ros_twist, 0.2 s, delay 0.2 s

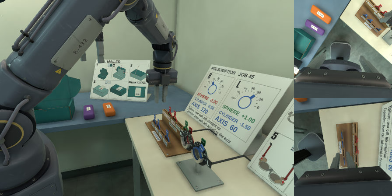R 544 -229 165, 6 10 -99, 84 -54 0, 20. L 377 -27 327, 0 0 -100, 0 -100 0, 110. Base. Camera 25 -614 383, 71 63 -31, 66 -75 -1

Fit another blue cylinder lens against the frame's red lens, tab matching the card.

right_twist: {linear: {x: 0.051, y: 0.085, z: -0.175}, angular: {x: -0.17, y: 0.11, z: 0.00}}
right_gripper: {position: 0.020}
left_twist: {linear: {x: 0.001, y: 0.002, z: 0.000}, angular: {x: 0.00, y: 0.00, z: 0.00}}
left_gripper: {position: 0.110}
cmd_vel: {linear: {x: 0.000, y: 0.000}, angular: {z: 0.00}}
